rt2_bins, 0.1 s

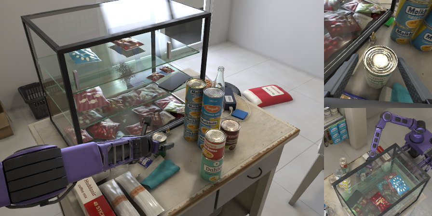R 726 30 844, 74 38 -56, 46 -89 1, 80. Camera 260 -613 1550, 49 66 -57, 80 -59 0

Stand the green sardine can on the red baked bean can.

0 128 128 128 128 128 128 128
